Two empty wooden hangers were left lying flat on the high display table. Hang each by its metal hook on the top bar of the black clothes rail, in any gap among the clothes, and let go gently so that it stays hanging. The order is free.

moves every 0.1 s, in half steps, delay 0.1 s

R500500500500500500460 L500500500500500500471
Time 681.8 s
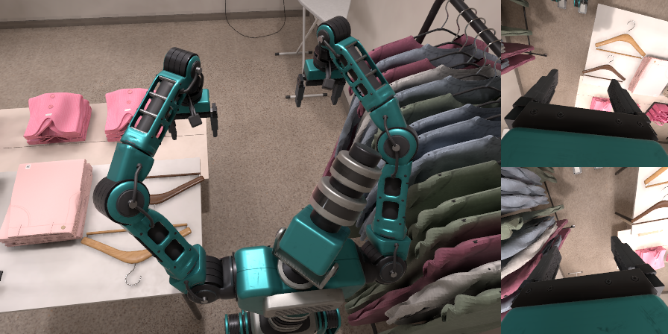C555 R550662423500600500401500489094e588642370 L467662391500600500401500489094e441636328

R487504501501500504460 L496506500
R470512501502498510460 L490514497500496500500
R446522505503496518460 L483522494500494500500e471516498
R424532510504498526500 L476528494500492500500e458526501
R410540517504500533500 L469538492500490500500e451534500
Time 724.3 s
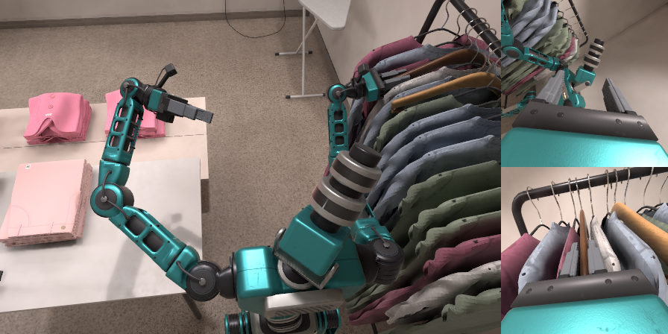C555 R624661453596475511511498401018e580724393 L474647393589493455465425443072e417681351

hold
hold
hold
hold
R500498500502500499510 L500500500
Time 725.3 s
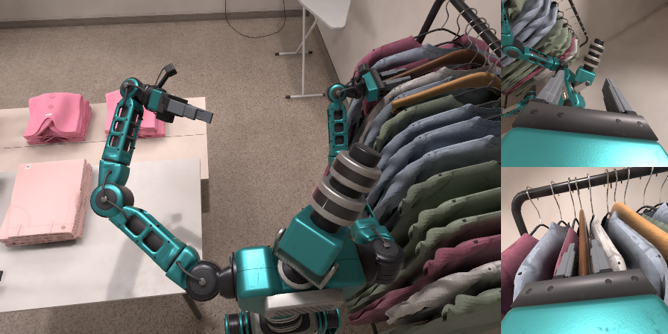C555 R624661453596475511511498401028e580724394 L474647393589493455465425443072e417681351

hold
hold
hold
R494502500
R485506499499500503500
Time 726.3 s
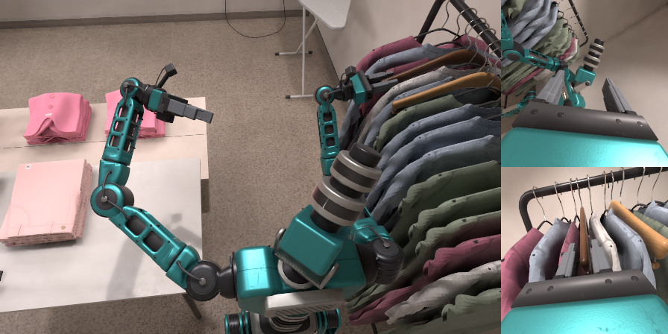C555 R613663452597477511511498401028e575725393 L474647393589493455465425443072e417681351

R419516490
R420516492
R428514491
R441512490
R451510495
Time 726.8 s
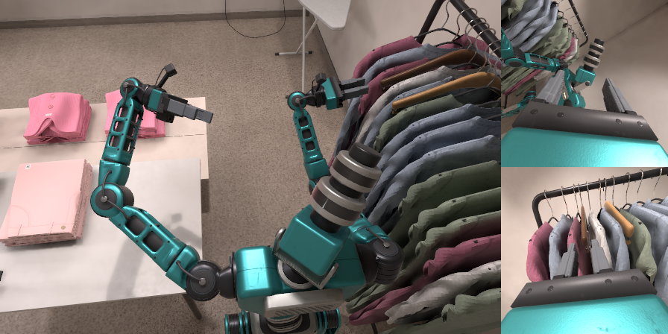C555 R592668449597477511511498401028e565725390 L474647393589493454465425443072e417681351

R464506496
R477504496
R487502499
hold
hold
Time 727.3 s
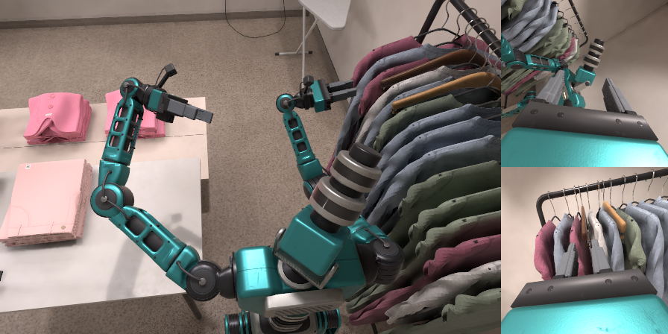C555 R584669448597477511511498401028e560723389 L474647393589493455465425443072e417681351

hold
hold
hold
hold
hold
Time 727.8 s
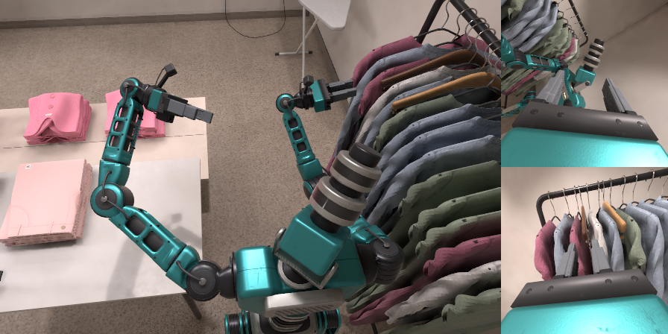C555 R585669448597477511511498401028e560723389 L474647393589493455465425443072e417681351

hold
hold
hold
hold
hold
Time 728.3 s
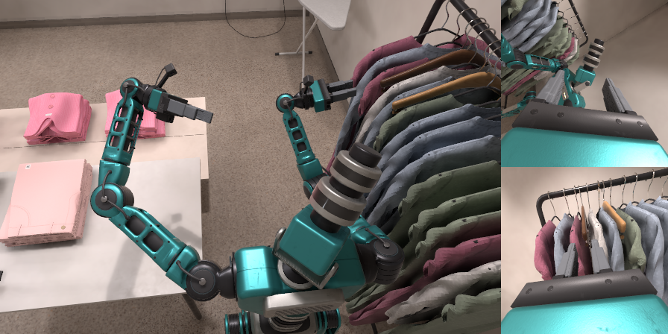C555 R585669448597477511511498401028e560723389 L474647393589493455465425443072e417681351

done
